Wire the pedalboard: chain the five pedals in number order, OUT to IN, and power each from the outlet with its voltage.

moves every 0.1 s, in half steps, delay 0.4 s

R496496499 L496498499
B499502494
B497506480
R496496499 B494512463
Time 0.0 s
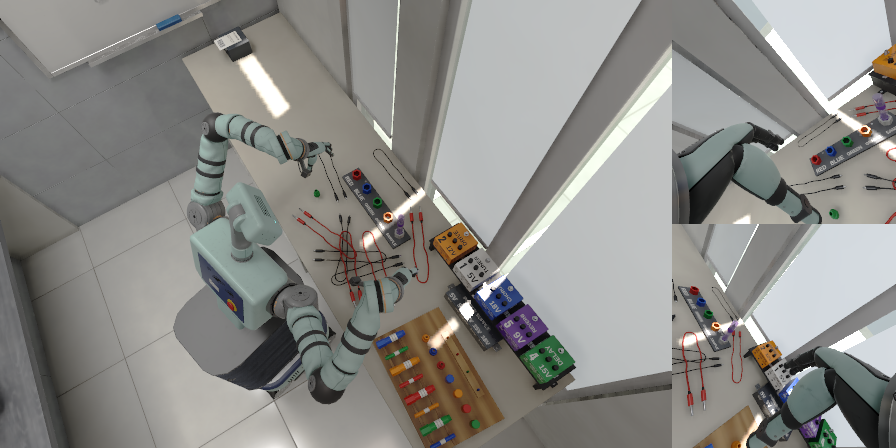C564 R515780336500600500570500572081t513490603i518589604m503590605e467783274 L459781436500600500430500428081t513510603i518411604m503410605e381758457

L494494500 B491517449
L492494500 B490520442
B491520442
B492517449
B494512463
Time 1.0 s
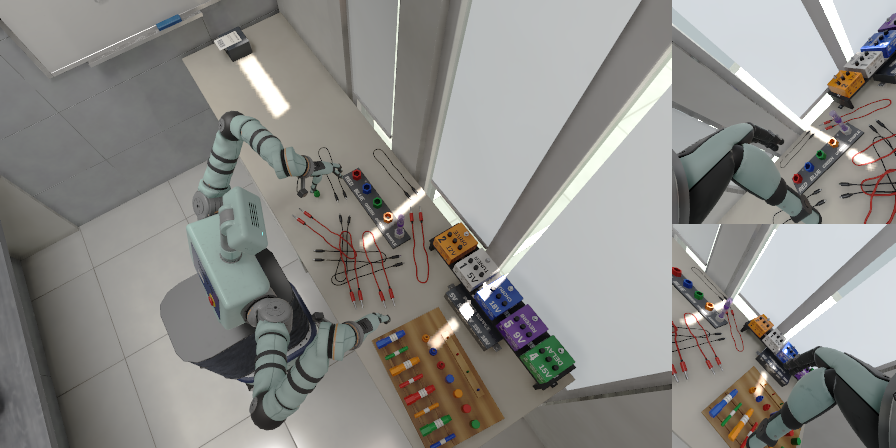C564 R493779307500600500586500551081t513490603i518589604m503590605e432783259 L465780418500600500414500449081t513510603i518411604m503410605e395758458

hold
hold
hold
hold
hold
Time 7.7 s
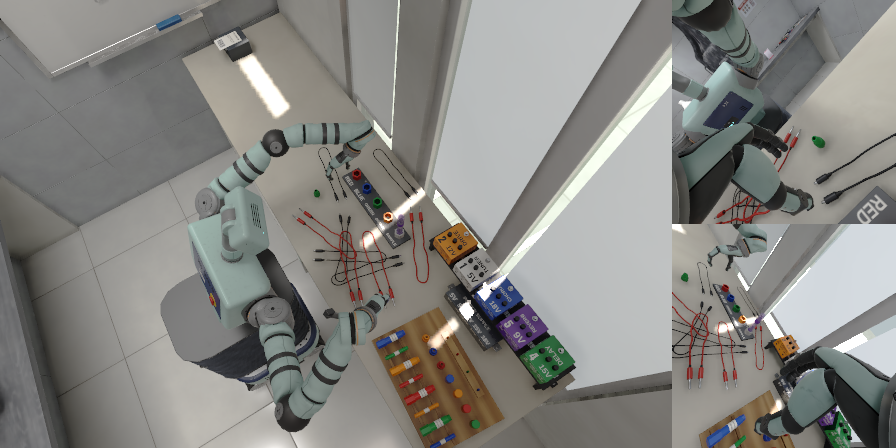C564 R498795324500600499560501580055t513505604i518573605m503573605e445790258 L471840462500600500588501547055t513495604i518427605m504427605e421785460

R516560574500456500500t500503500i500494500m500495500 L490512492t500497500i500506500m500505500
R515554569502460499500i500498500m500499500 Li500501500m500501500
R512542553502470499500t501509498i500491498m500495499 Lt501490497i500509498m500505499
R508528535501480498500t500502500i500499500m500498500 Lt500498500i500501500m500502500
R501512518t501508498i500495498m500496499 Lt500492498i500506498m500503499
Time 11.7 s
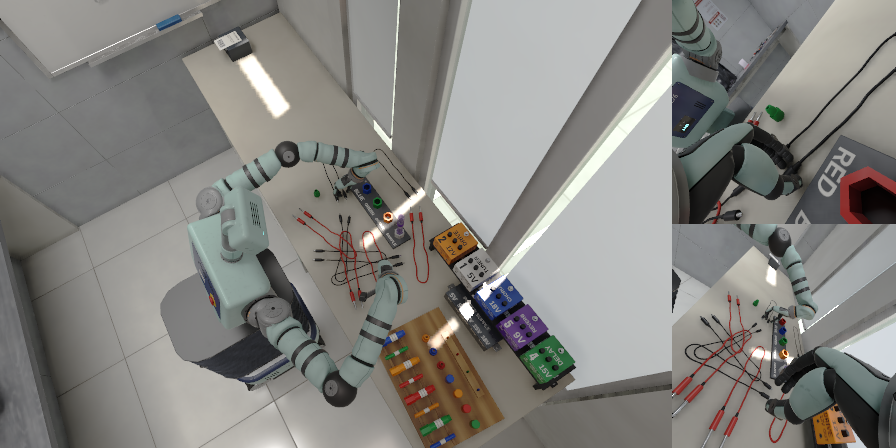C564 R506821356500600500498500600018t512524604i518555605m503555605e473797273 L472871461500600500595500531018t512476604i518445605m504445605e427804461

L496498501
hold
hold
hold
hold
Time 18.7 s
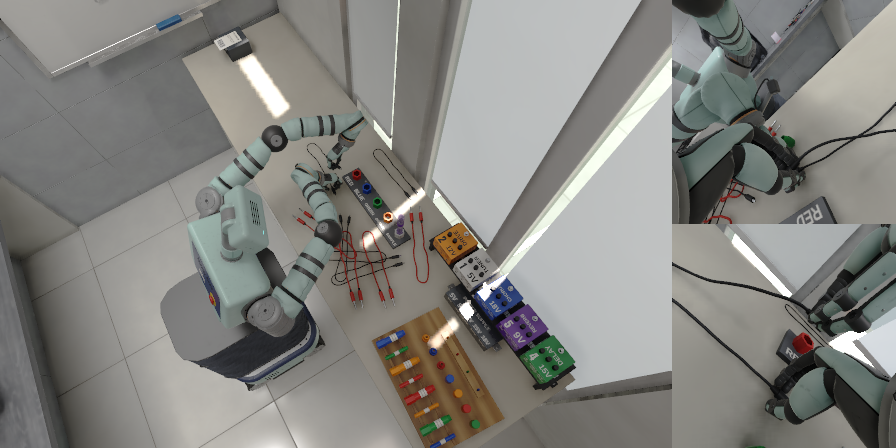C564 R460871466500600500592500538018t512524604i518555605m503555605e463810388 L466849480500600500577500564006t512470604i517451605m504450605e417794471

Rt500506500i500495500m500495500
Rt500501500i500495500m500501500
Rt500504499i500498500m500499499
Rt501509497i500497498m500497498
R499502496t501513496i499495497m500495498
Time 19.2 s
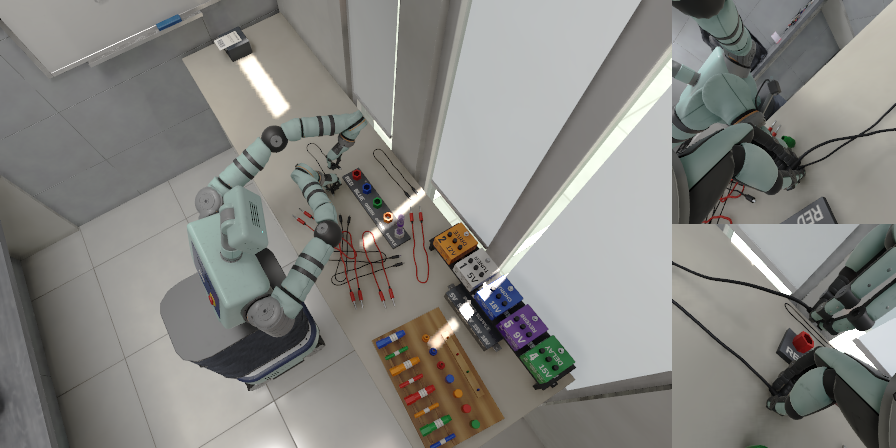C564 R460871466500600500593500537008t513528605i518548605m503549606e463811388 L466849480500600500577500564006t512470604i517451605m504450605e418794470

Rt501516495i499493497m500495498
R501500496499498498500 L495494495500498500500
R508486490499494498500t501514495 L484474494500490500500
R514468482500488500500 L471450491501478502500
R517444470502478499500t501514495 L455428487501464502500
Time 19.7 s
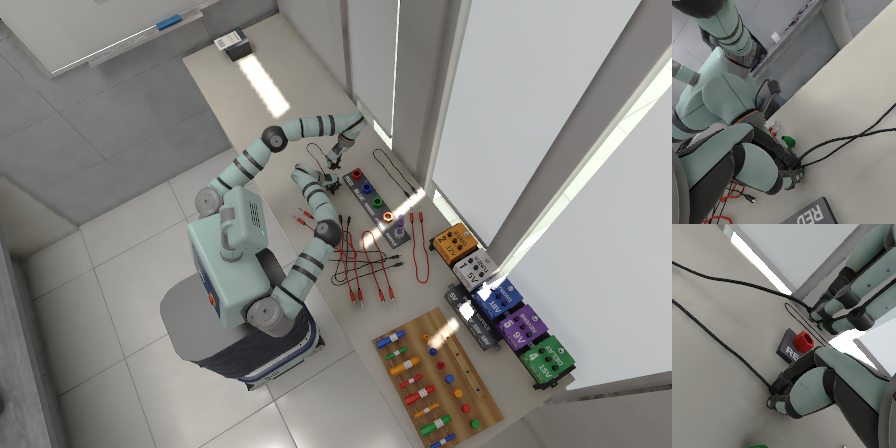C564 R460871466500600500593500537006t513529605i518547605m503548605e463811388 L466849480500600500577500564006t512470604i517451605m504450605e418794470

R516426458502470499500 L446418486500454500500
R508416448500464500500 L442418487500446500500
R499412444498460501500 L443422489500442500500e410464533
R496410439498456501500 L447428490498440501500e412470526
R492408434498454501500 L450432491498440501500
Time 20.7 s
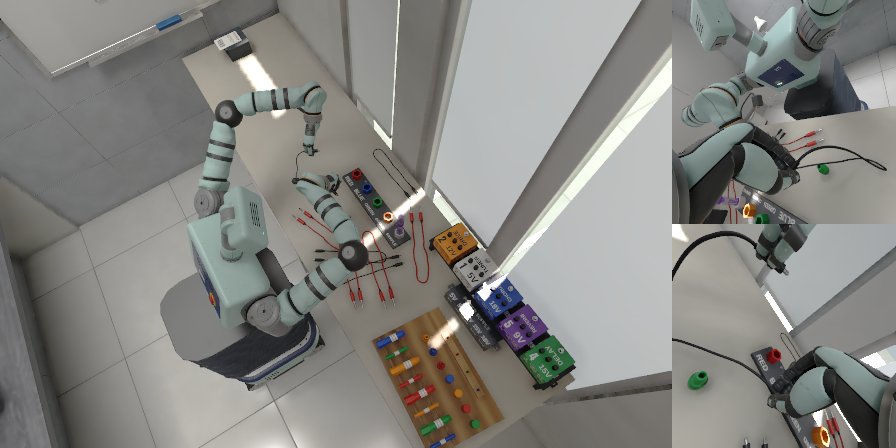C564 R463840446501600500561499580005t513530605i517547605m503548605e483795363 L445818476500600500512499599006t512470604i517451605m504450605e382776484

R524426429500444500500 L489474484498482501500e485508506
R527434432499444502500 L494480485498486501500
R527442439499448502500 L498484484500490500500
R522456450498460501500 L500490485
R516468467500472500500 L501494489500498500500
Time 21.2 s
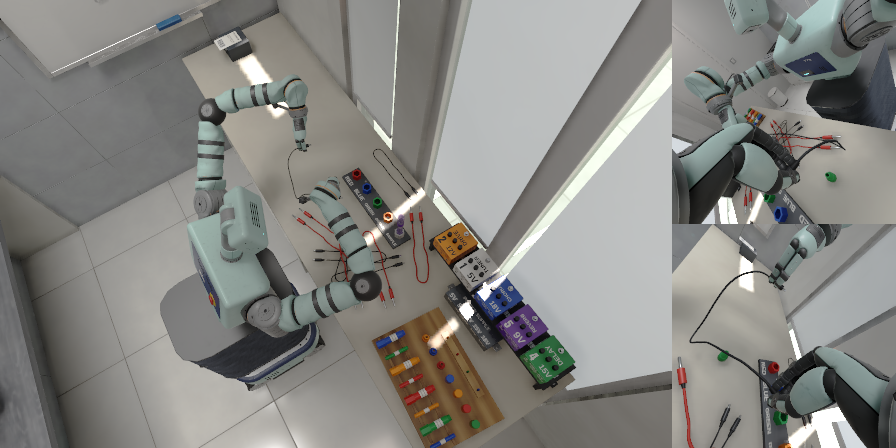C564 R467818427501600501514499599005t513530605i517547605m503548605e492794341 L439809473500600500482500598006t512470604i517451605m504450605e367775487

R508482483500484500500
hold
R499496498498500501500
hold
hold
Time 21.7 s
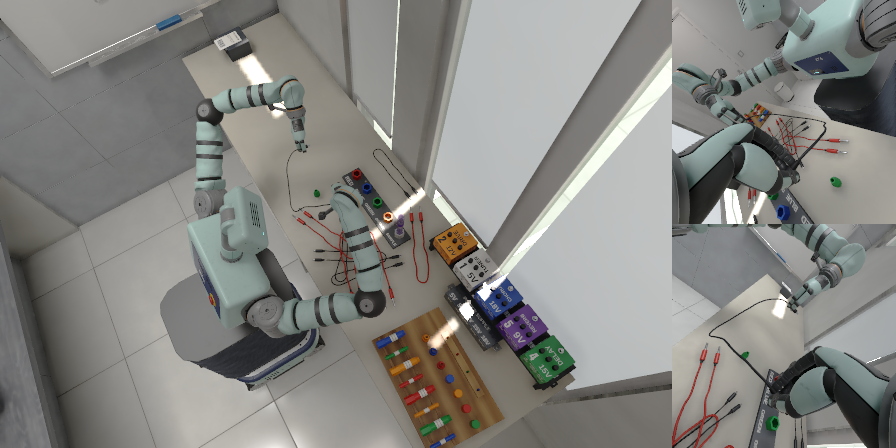C564 R473807415500600501476499597005t513530605i517547605m503548605e494796330 L439806470500600500476500597006t512470604i517451605m504450605e365775487

hold
hold
hold
L499496498
hold
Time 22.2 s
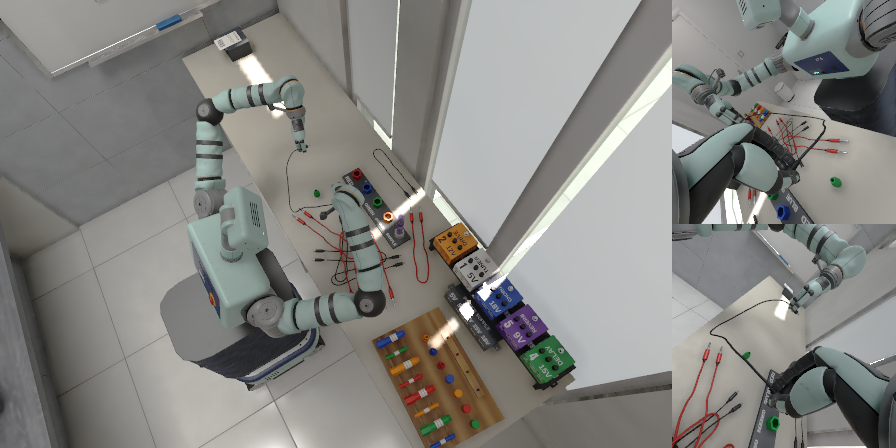C564 R473806415500600500476500597005t513530605i517547605m503548605e494796330 L439806470500600499476500597006t512470604i517451605m504450605e365775487

hold
L499498498
hold
hold
hold
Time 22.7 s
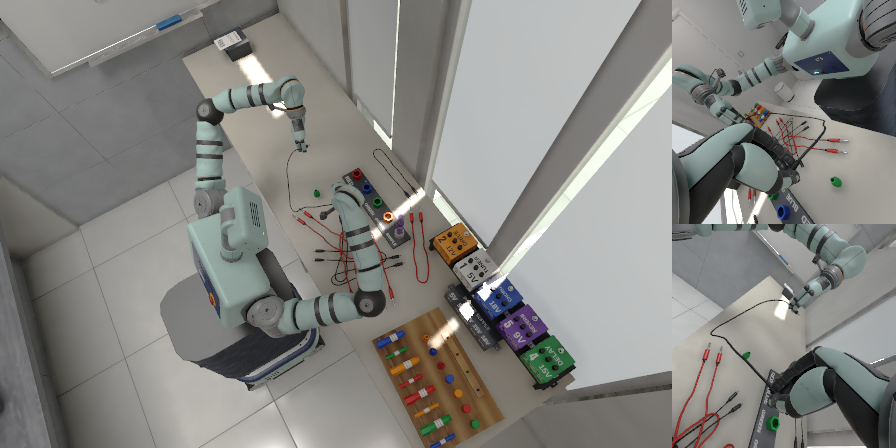C564 R473806415500600500476500597005t513530605i517547605m503548605e494796330 L439806470500600499476500597006t512470604i517451605m504450605e365775487

B500499500
B501493500
B503483500
B504473500
L507494488502500501500 B505463500
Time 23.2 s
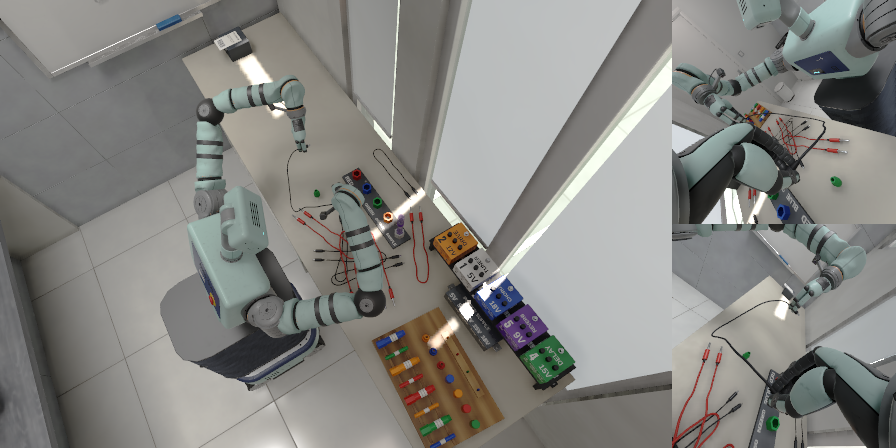C564 R473806415500600500476500597005t513530605i517547605m503548605e494796330 L440806471500600499476500597006t512470604i517451605m504450605e366775487

B507454500
B508447499
R499498496 B509442499
L498498499 B509438500
B510435500
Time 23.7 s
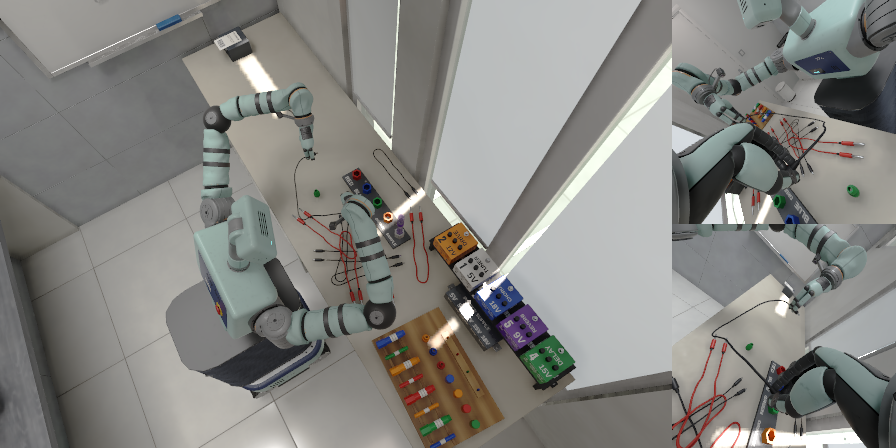C564 R482806404500600500476500597005t513530605i517547605m503548605e502796320 L448806460500600500476500597006t512470604i517451605m504450605e373775478

B510434499
B510435499
B509438500
B508443500
B508448499
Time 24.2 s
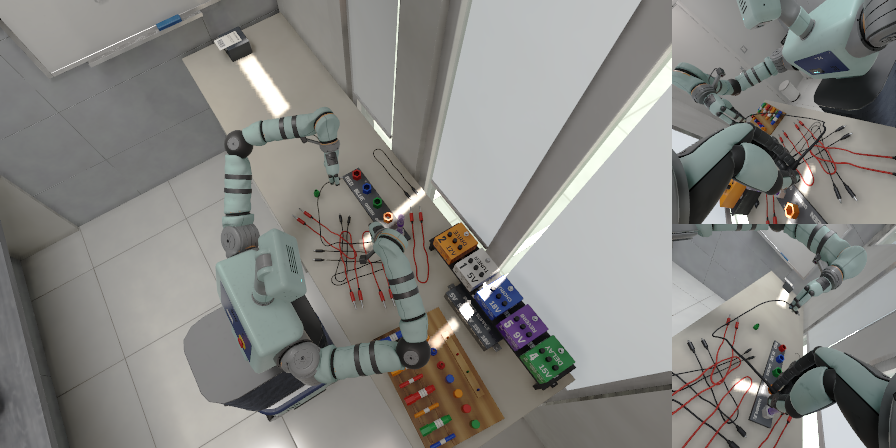C564 R503806378500600500476500597005t513530605i517547605m503548605e522796295 L470806434500600500476500597006t512470604i517451605m504450605e394775452

B507456499
B505464500
B504474500
B503484500
hold
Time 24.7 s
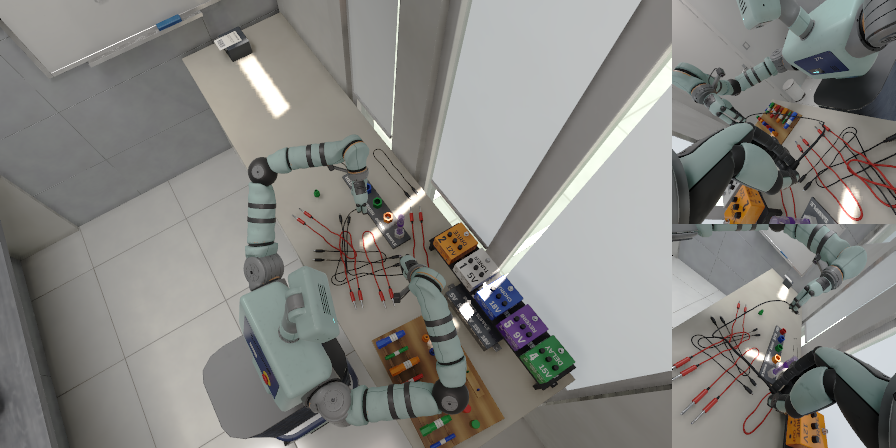C564 R524806352500600500476500597005t513530605i517547605m503548605e543796269 L491806408499600500476500597006t512470604i517451605m504450605e415775427

hold
hold
Lt501490497m500505498
hold
hold
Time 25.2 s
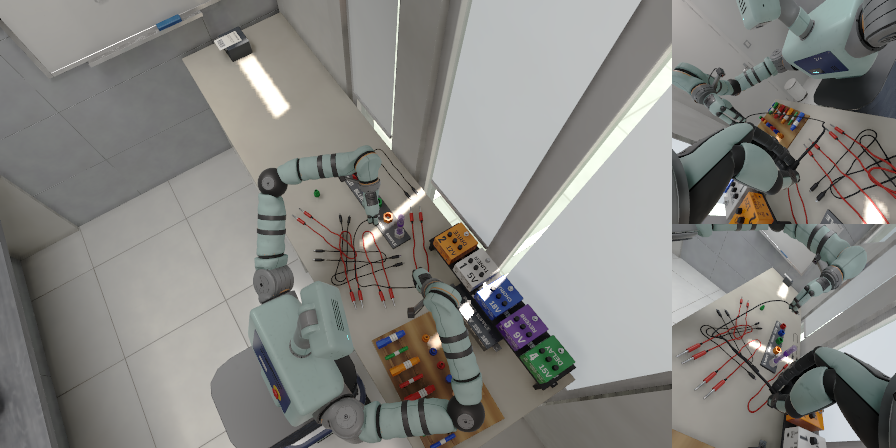C564 R531807344500600500476500597005t513530605i517547605m503548605e551796259 L497806400499600500476500597006t512470604i517451605m504450605e423775417

hold
hold
R499500498500498500500 L501498496
R515512494500490500500 L521498478500498500500
R534526489500480500500 L544496455500494500500
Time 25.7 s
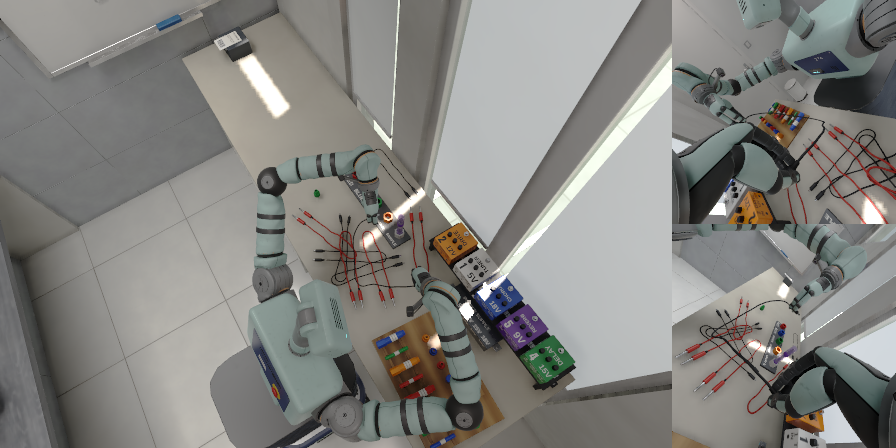C564 R530807344500600500476500597005t513530605i517547605m503548605e551796259 L497806400499600500476500597006t513470604i517452605m504451605e423775417

R550548484500470500500 L569498433500488500500
R556564485502466499500 L584500419500484500500
R550580486502468499500 L590500411500482500500
R540590487499474498500 L593502410499478498500e581482457
R530596488499480498500 L592504411499474496500e580484451
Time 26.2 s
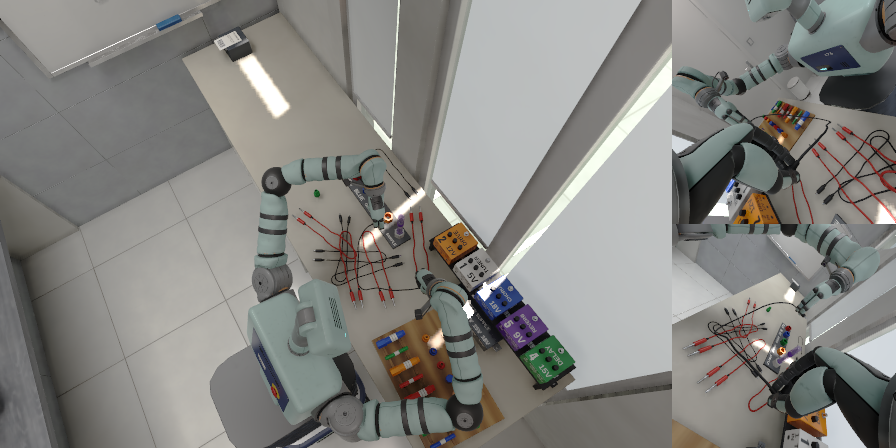C564 R535811344500600500466500594005t513530605i517547605m503548605e552800259 L504806395499600500473500596006t513470604i517452605m504451605e427774416

R522598490500484500500 L590506411501472498500
R518600499500490500500 L592516412501468498500
R519600507 L589528417499464496500
R517596510 L581548438499464496500
R515586510 L568564461499468496500
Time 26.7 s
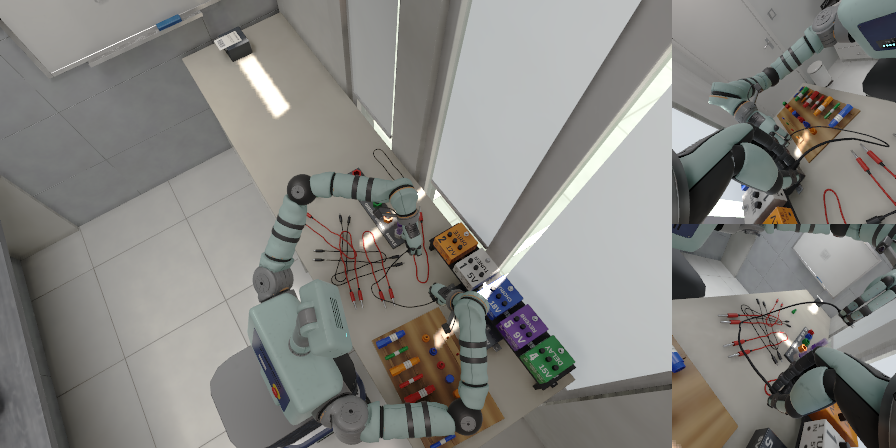C564 R547836340500600500443500582005t513530605i517547605m503548605e555818256 L529808371499600500454499589006t513470604i517452605m504451605e447769406

R511566509 L547562483499478496500
R508544506 L527548501499490498500
R503520503 L510524506499496498500
hold
hold
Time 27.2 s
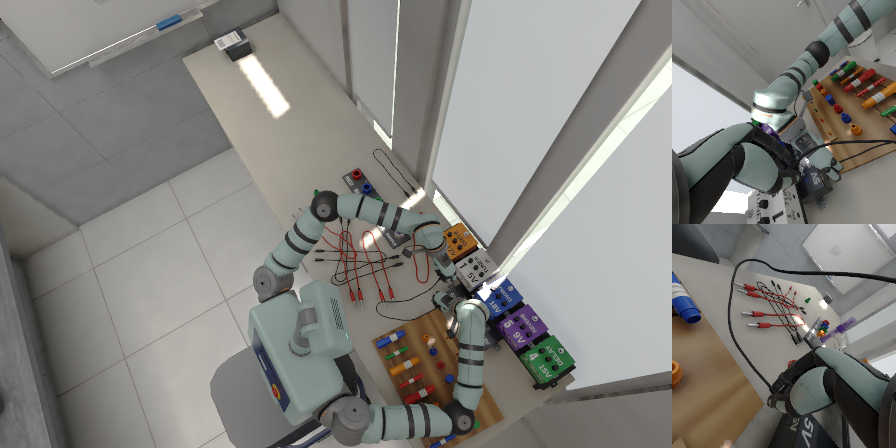C564 R553862342500600500440500580005t513530605i517547605m503548605e553835256 L551820355499600500430499572006t513470604i517452605m504451605e465770392

hold
R498496501
hold
R497496503
L496498501
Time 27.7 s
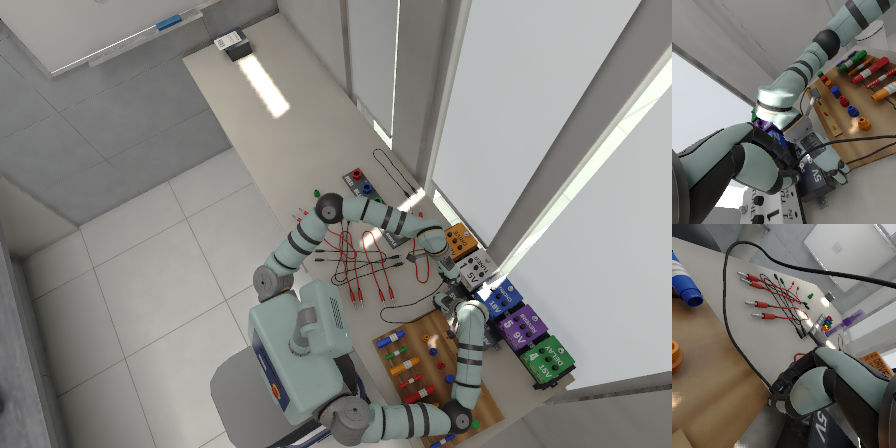C564 R554867343500600500441500580005t513530605i517547605m503548605e553839257 L554825355500600500428500570006t513470604i517452605m504451605e468773392

hold
R498496501
hold
hold
hold
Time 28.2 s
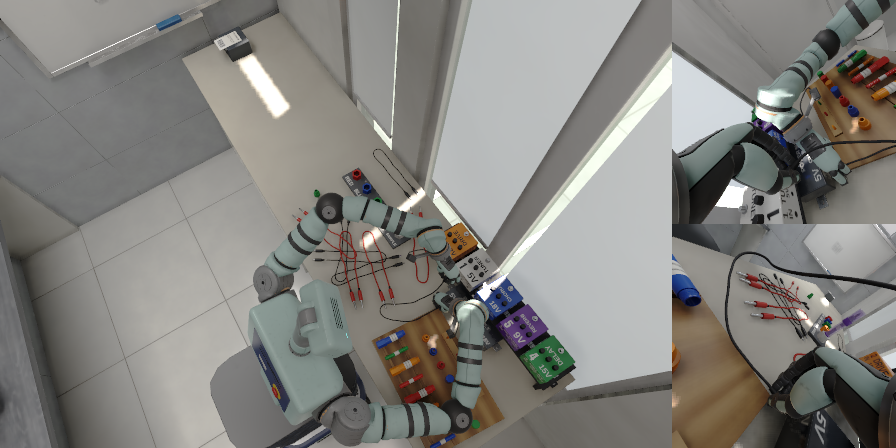C564 R554867344500600500441500580005t513530605i517547605m503548605e553838257 L554825355500600500428500570006t513470604i517452605m504451605e468773392

R502496499500494500500t502518493i500489495m501493497
R508498500500488500500t502520492i500488495
R509498502500490500500
R507498504m500492497 Lt499490497m500504498
R507496504499500498500
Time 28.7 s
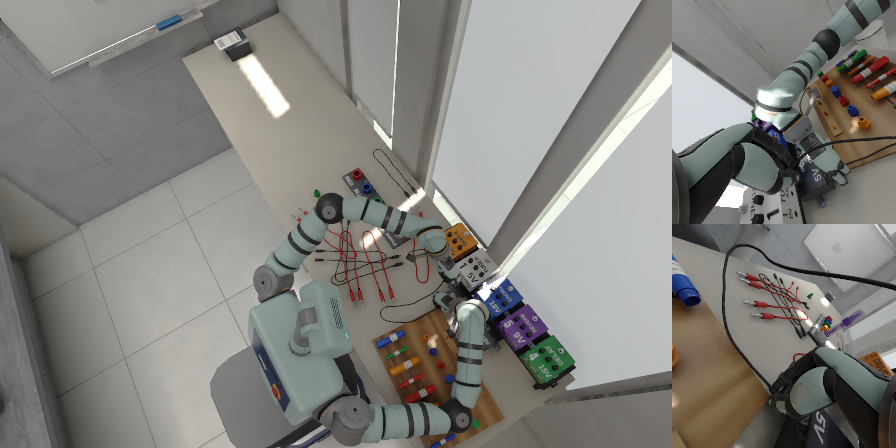C564 R554867344500600500440500580005t513530605i517547605m503548605e553838257 L554825356500600500428500570006t513470604i517452605m504451605e468773392

R509496504
hold
hold
hold
R505498503t501523490i497486494m501491496
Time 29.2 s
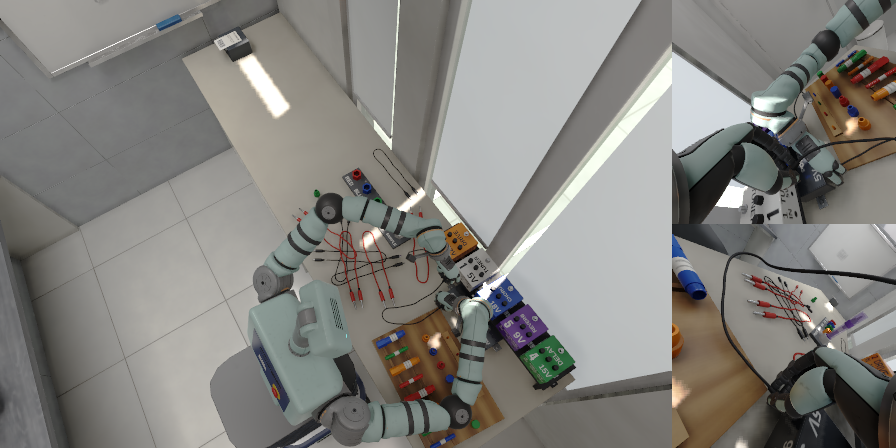C564 R556867344500600500436500576005t514530605i519547605m503549606e553838260 L554825355500600500428500570006t512470605i517452605m504451605e468773392

R507498504t501526488i497484493m501490495
R509498504t501526487i498483492
R514498505
Rm500489494
hold
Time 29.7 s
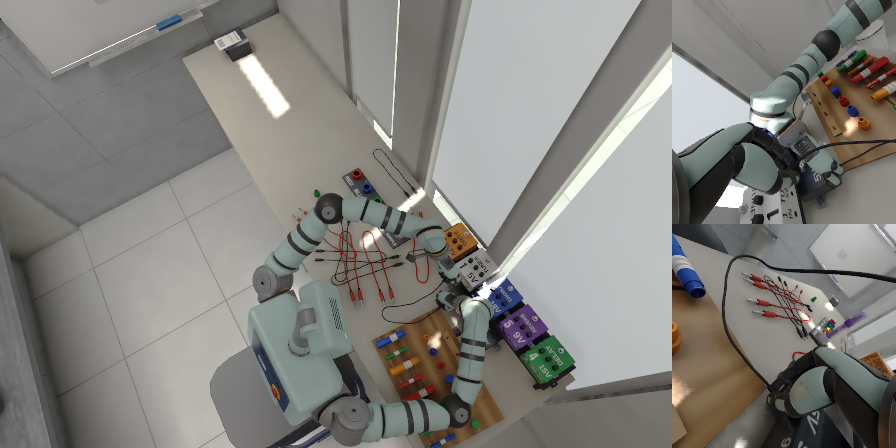C564 R557867345500600500435500576004t515531604i517547605m503549606e552838261 L554825355500600500428500570006t512470605i517452605m504451605e468773392

hold
R512500499t500525487i498479490m502488494
R514500498t500527486i498478489 Lt501489496i500506498
R516500500t500523487 L500498500
R515506500t499514492i499484492m500490495
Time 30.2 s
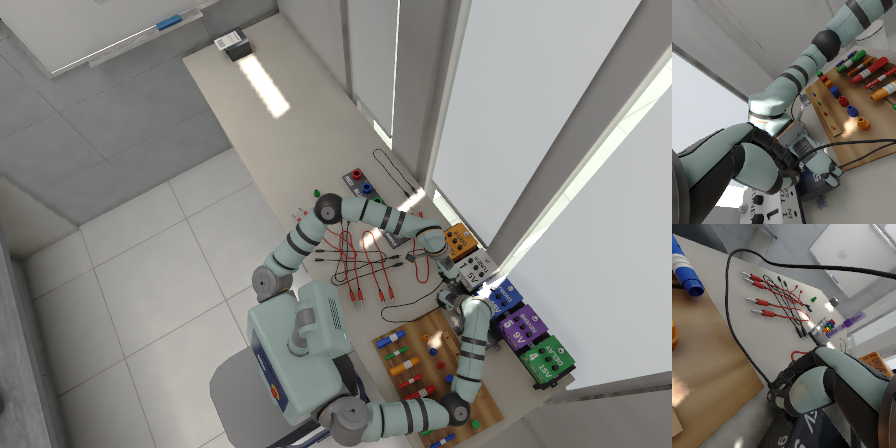C564 R557867345500600500435500576003t517534603i518549606m502549606e552838262 L554825355500600500428500570006t512470605i517452605m504451605e469773392

R510504497
Rt500507496i499486494m499491496
Rt500502499i499490496m499493497
Rt499497502i500493498m499495499
Rt499494503i500495499m500496499
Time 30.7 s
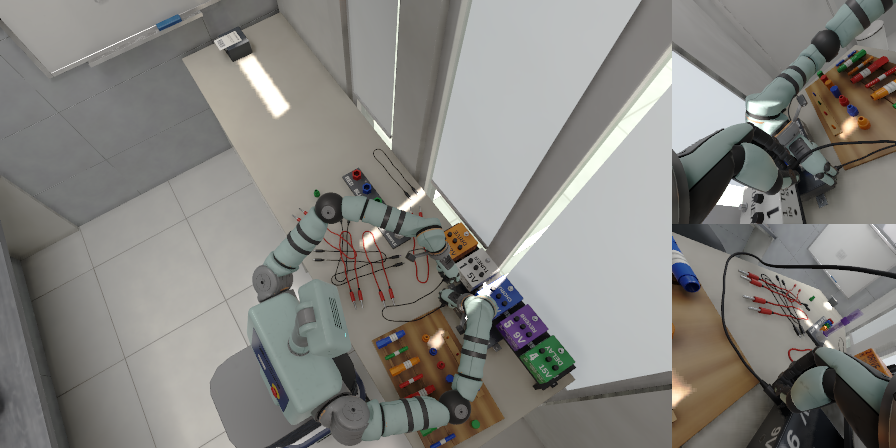C564 R559866346500600501435500576000t514544600i518548605m505548605e552837263 L554825356500600500428500570006t512470604i518452605m504451605e469773392

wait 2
Ri500494498
hold
R503504497
R502502499
R500502500500500500500t499496502
R498500501
Rt499493502i500499499m500500499
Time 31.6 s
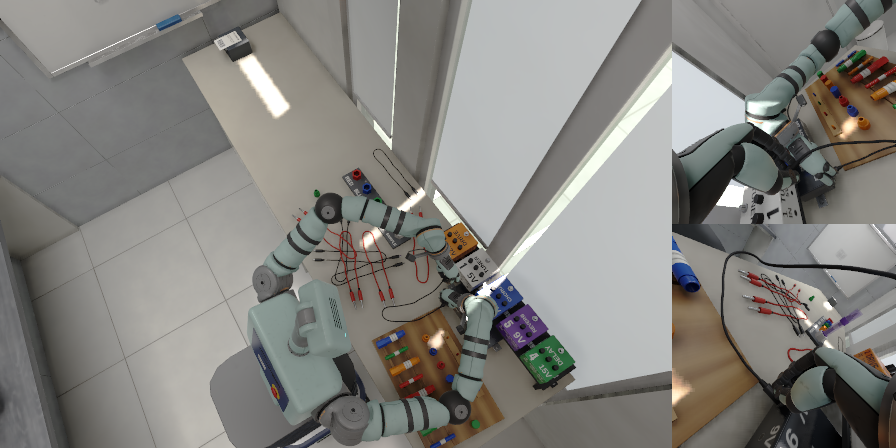C564 R560866346500600501435500576000t514542601i518548606m504549606e552837263 L554825356500600500428500570006t512470604i518452605m504451605e468773392

Rt499489503i500504500m500504500
Rt498487502i500506500m500506500
R495502497t499490501i500506500m500506500
R487504491498506501500i500505500
R482506488498510501500t500498500i500502500m500501500
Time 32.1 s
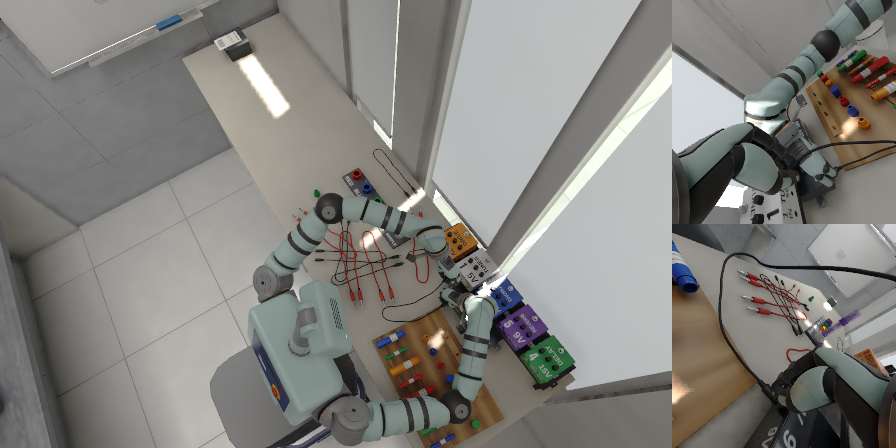C564 R559865347500600501435499576000t514539602i518547605m504547605e552837263 L554825356500600500428500570006t512470604i518452605m504451605e468773392

R483504490500508500500
R488502495500506500500t500505500i500496500m500496500
Rm500495500
Ri500495500m500495500
Rt500504500i500495500m500501500
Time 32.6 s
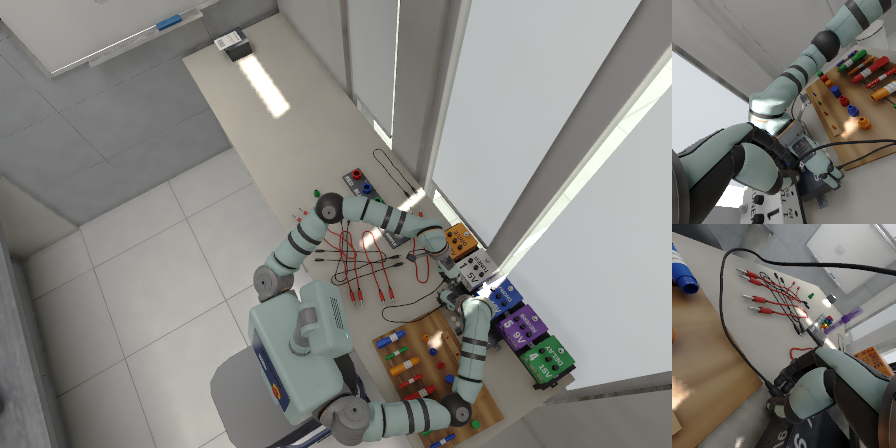C564 R558867345500600500438500579016t513526604i518554605m504553605e553838261 L554825356500600500428500570006t512470604i518452605m504451605e468773392

Rt500499500i500495500
Rt500501499i500499499m500498499
Rt501505498i499497498m500496499
Rt501510497i499495498m500494499
Rt501511497i499493498
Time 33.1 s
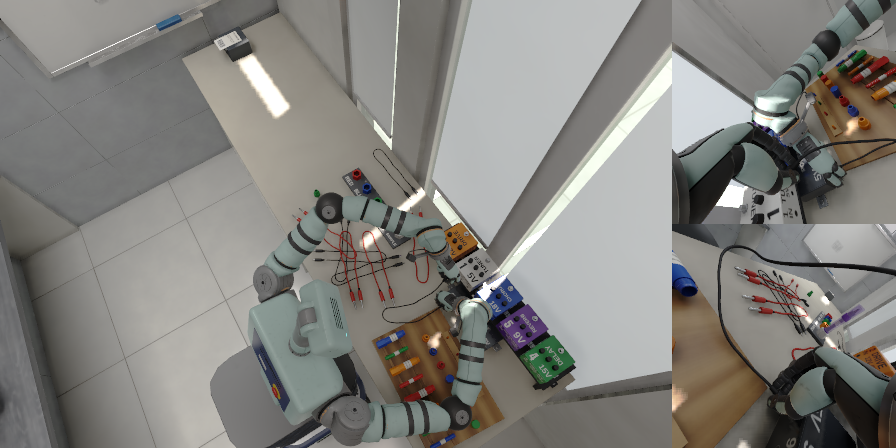C564 R557868345500600500440500580008t513529605i518549606m504551606e553838259 L554825356500600500428500570006t512470604i518452605m504451605e468773392

Lt502490497m500504498
Rm500495498
hold
hold
R498498499
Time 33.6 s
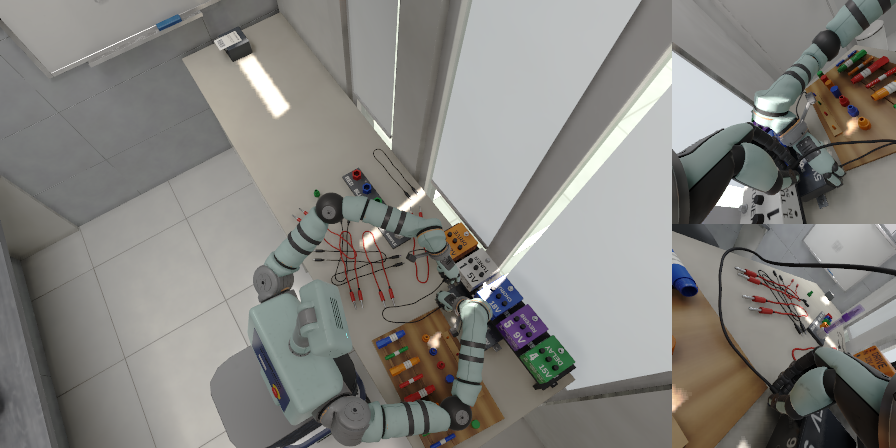C564 R557868345500600500440500580006t513530604i517548605m504550606e553838259 L554825356500600500428500570006t512470604i518452605m504451605e468773392

R497498497
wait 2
R499496498
R502494499t502515494i500490496m500493497
R504494501t503521490i500486493m501491495
R506496500t502522490m501490495
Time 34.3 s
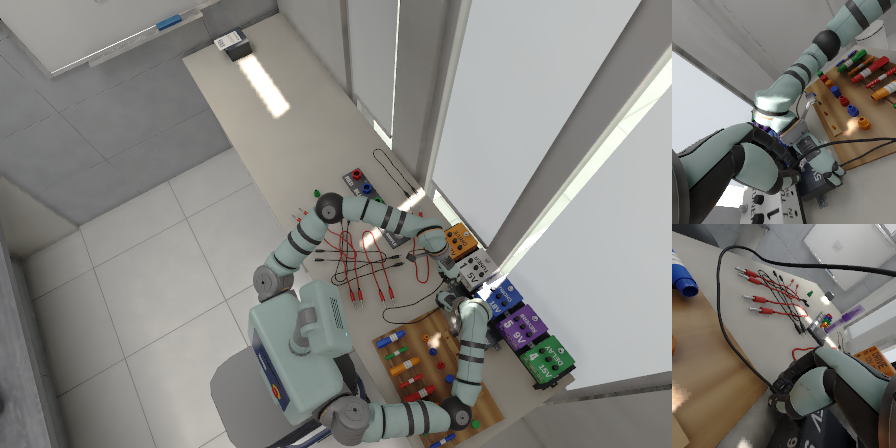C564 R556868344500600500440500580006t512530604i517548605m503550606e553838259 L554825356500600500428500570006t513470604i518452605m503451604e468773392

R504496501t502522490i498485493
Ri497485494 Lt500490497m500503499
hold
hold
R504498501t502524488i498484492m500489495
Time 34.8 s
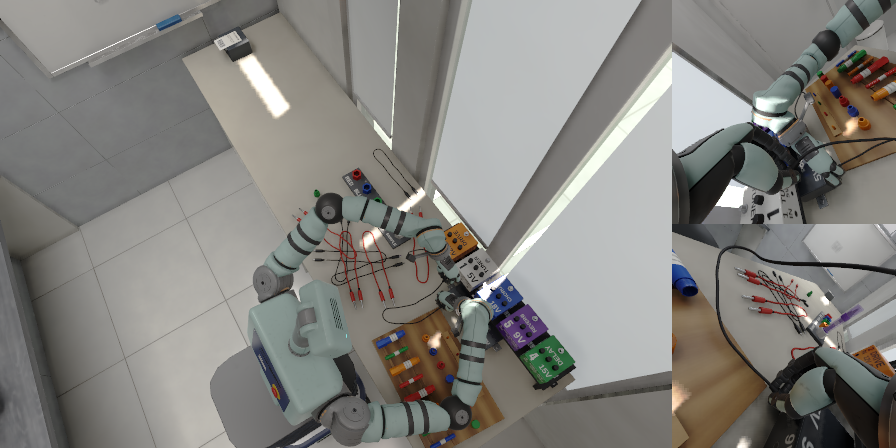C564 R557867344500600500440500580005t514532604i520548605m504550606e553838259 L554825355500600500428500570006t513470604i518452605m503451604e468773392

R507498502t503526487i497482492
R509498502m500488495
R509498502
hold
hold
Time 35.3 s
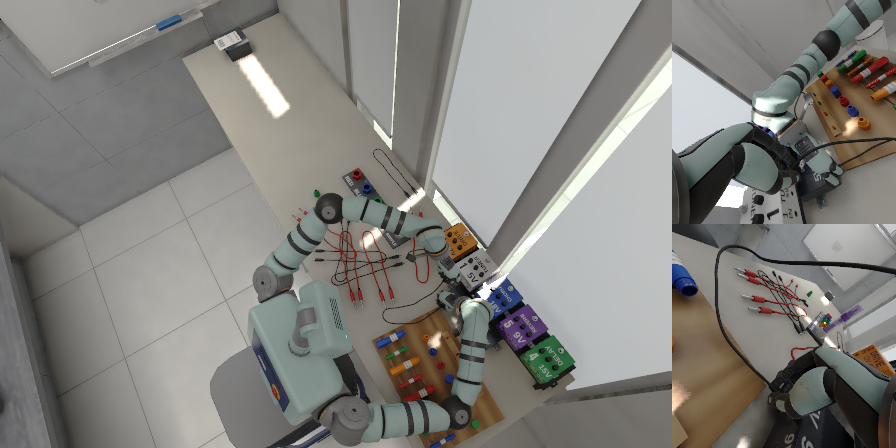C564 R557867345500600500440500580005t514532604i521548605m505550606e552838260 L554825355500600500428500570006t512470604i518452605m503451605e468773392

R507496502
R507496504t501530484i494479489m499486493
R509496504t501530483
R509496504t501530483m499485493
Ri496477488
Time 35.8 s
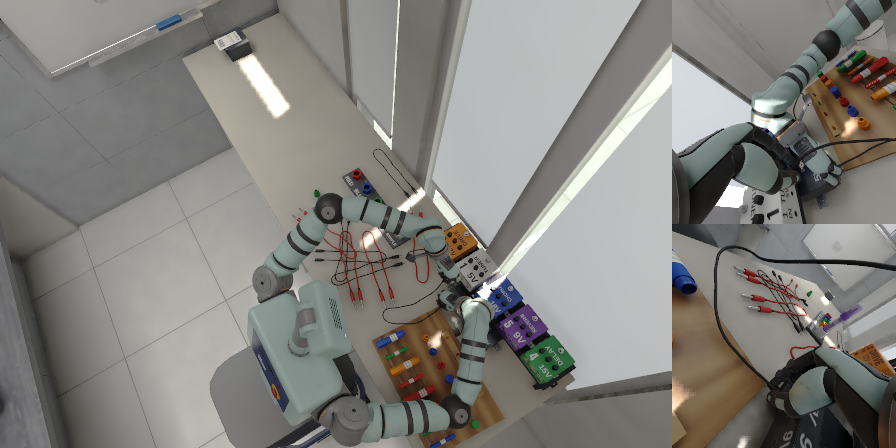C564 R558867345500600500440500580004t516532604i522548606m505551606e552838260 L554825355500600500428500570006t512470604i518452605m503451605e468773392

R509498502
hold
hold
R504498499t501524488i497480491m500488494
R498498494t500510496i499492497m500495498
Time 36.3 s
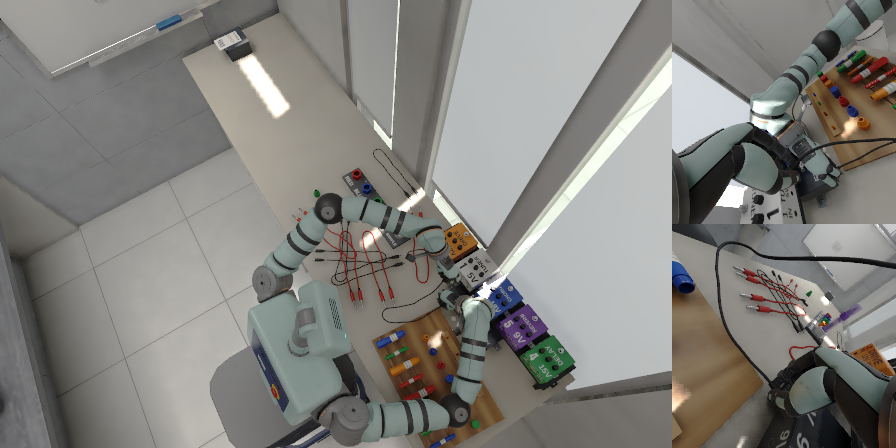C564 R558867345500600500440500580004t516534603i519550606m504551606e552838261 L554825356500600500428500570006t512470604i518452605m503451605e468773392

R498498494t500499500i500501500m501500500
Rm501501500
R497494497t500498500i499502500m500501500
R497492497t500498500i499502500m500502500
R495482495t500495500i499504499m500504499
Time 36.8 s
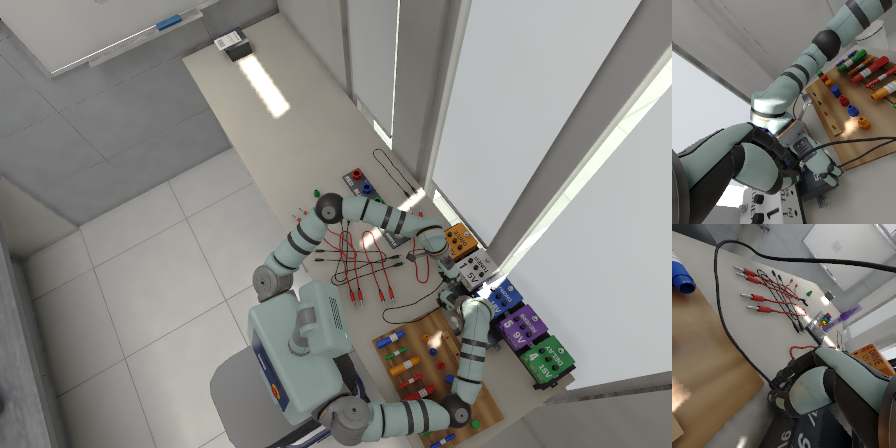C564 R558867345500600500440500580005t516533603i520550606m503551607e552838261 L554826356500600500428500570006t512470604i518452605m503451605e469773392

R490468492t499494501m500503498
R488452487500502500500t498495501i499501499m500501498
R490440478500504500500t498496501m500499499 L498500499
R494434456500508500500t498498500 L500514494
R497430437500514500500 L504532491
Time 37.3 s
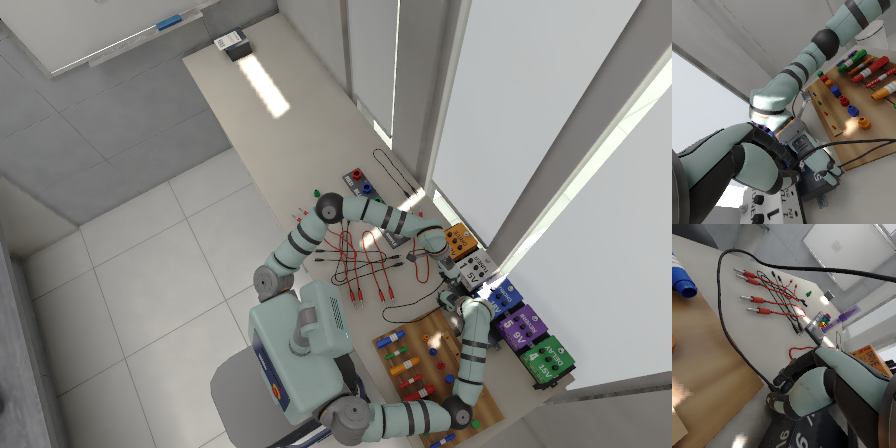C564 R558865344500600500441500580014t516529603i519555606m504556606e553837259 L554825356500600500428500570006t512470604i518452605m503451605e468773392

R502436423501518502500m500499500 L509552487
R506442415501520502500 L515566486500502500500
R509448411498522501500 L519572495500508500500
R507452413498520501500 L522568504502514499500
R506464432499514502500 L520550513501532498500
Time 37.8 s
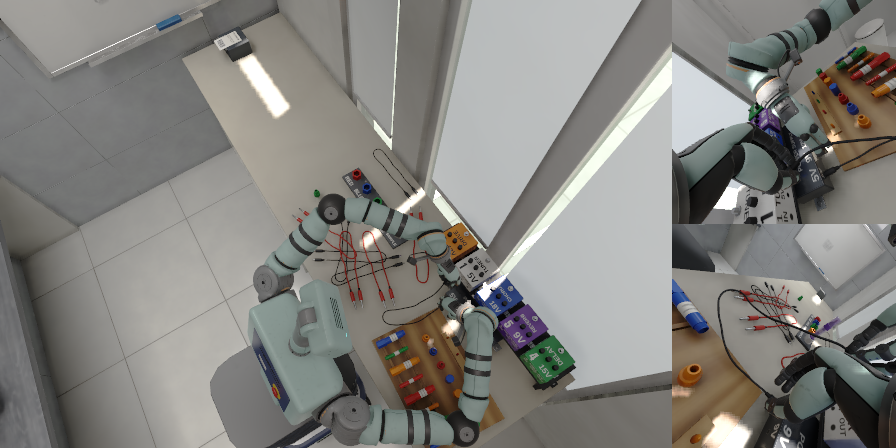C564 R556849333501600500448500585018t513525604i518555605m504555605e554828249 L555831354500600500428500570006t512470604i518452605m503451605e470774392

R504476455498510501500 L515528519499546498500
R500488479 L512514520499542498500
L506506513499530498500
L500500506
L496496501500504500500
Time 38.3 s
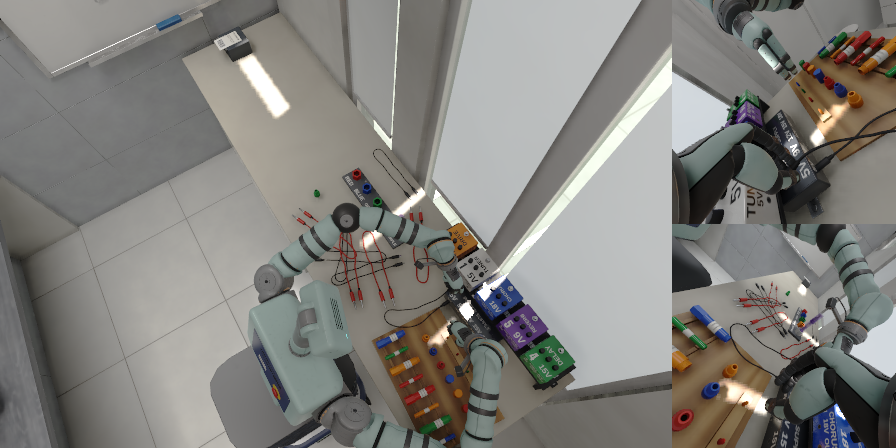C564 R559837312500600500463500593018t513524604i518555605m504555605e550819227 L561848355500600501442500582006t512470604i518452605m503451605e479788392

hold
hold
hold
hold
hold
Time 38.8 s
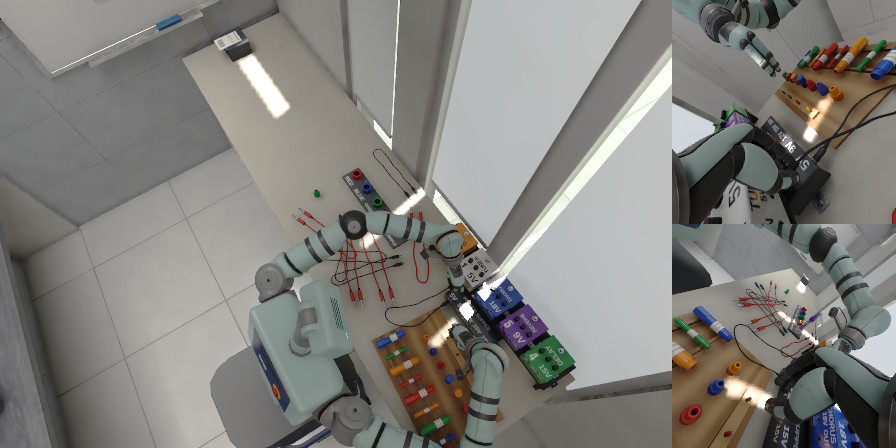C564 R559837310500600499464501593018t513524604i518555605m504555605e549818225 L563849357500600500459500591006t512470604i518452605m503451605e484796389

R497496503
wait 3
L501498504502506499500t500485494i500510496m500505498
L505498509502512499500t500484493m500505497
L505496509500510500500t501483493i499511495m500507497
L504496507t501483494m501507497
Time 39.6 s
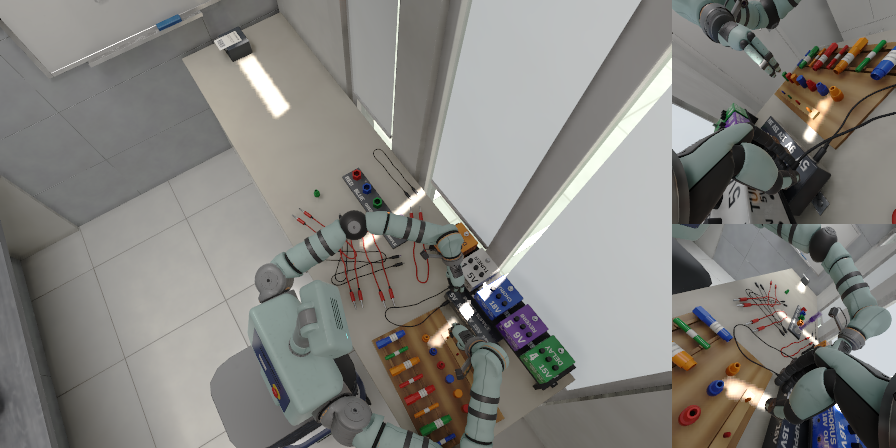C564 R559837310500600499464501593018t513524604i518555605m504555605e549818225 L563849357500600500458500591006t512470604i518452605m503451605e484796389

L502498506
L502498508
L505498509
hold
hold
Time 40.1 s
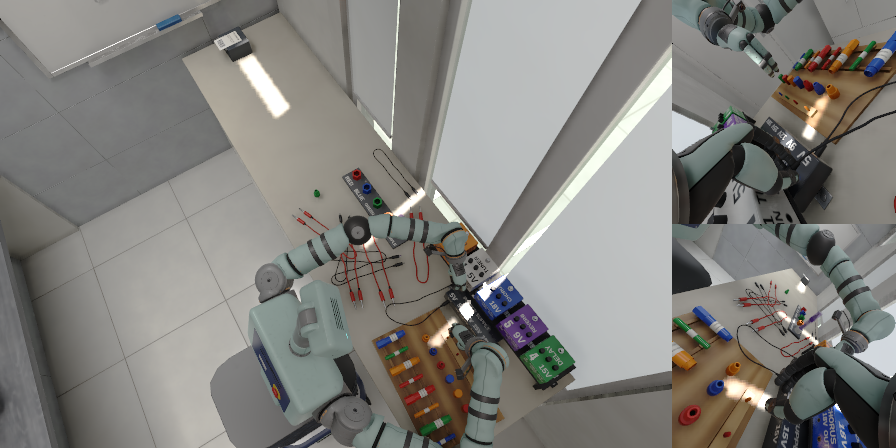C564 R559837310500600499464501593018t513524604i518555605m504555605e549818225 L565849358500600500464500593005t512469604i518453605m503450605e486799386

hold
L505500509t501479490i498516493m500510495
L505502511t501477490i498517493m500511495
L508502514t503475488m500509496
L511500518
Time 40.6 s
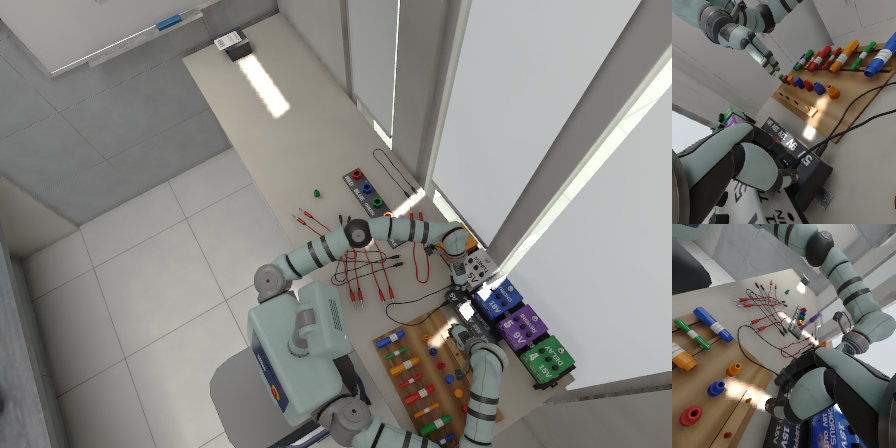C564 R559836310500600500464501593018t513524604i518555605m504555605e549818225 L565849359500600500465500594005t513468604i518452605m504450605e487800384

L507500511
Lt503483491i502515493m500504499
R493492496502500499500 Lt500507503i503500501m500497503
Lt500503503i503502501m500500503
Li502503501m500502502
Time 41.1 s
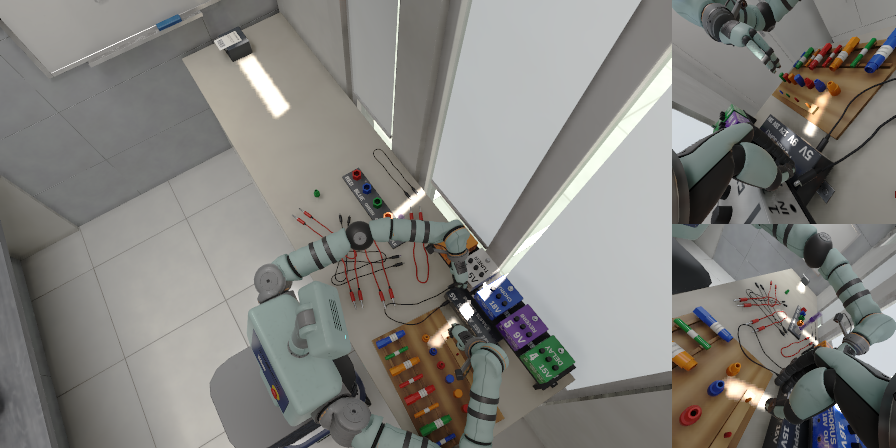C564 R559837310500600499464501593018t513524604i518555605m504555605e549818225 L567850361500600500464500593000t513460602i515454604m504456602e488802383

Lt500499500i501504499m500501500
Lt501489496i500509496m500504498
L482496495t501493497i500505497m500501499
L461496486500502500500t501502499i500497499m500495500
L440498479498504501500t500511500i500491500m500489500
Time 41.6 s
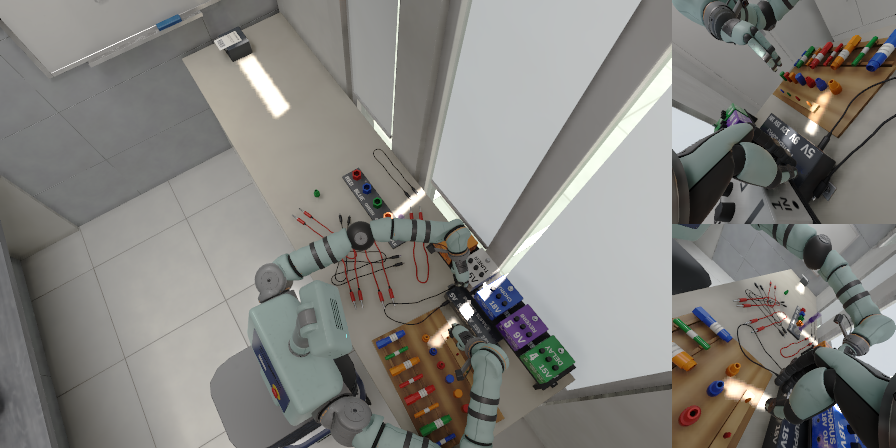C564 R559836310500600500464500593018t513524604i518555605m504555605e549818225 L567849361500600501464500593000t513464604i517454606m503456605e488802383

L425504475498504501500t500513501i500490501m500489501
L427524475498504501500
L440548479
L463552485501502502500m500499500
L482540495
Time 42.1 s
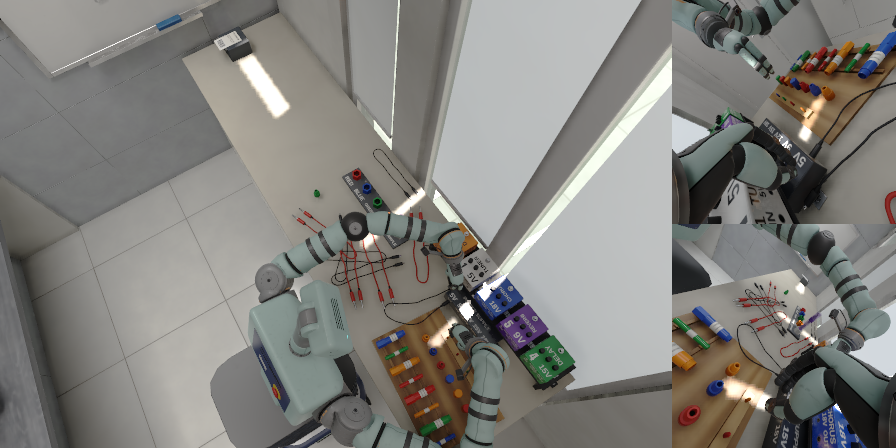C564 R559836310500600500464500593018t513524604i518555605m504555605e549818225 L561850358500600500466500594000t513466603i518453604m503453605e483796390

L493524498
hold
hold
hold
hold
